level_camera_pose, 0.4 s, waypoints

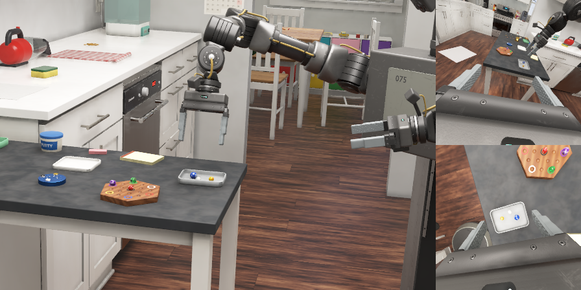R -20 485 1837, -8 94 -34, -98 0 21, 96. L 338 405 1616, -96 22 19, 18 -4 98, 110. Camera 1426, 1 26 96, 100 -5 0
R495621709492594466402500521096 L585601654404522519518496598110

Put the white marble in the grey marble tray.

R495619710493594466402501521110
